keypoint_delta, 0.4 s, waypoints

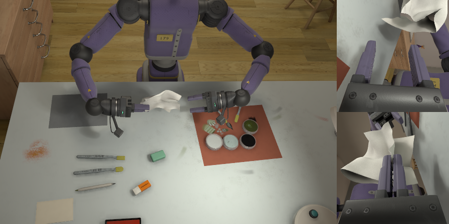R 0 873 589, 99 7 8, -7 100 0, 2. L 169 878 619, -96 28 -2, -28 -91 32, 45. Camera 958, 8 83 55, 100 -9 0

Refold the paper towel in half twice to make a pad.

R501493485498474501503466501 L490495478507506541490478491
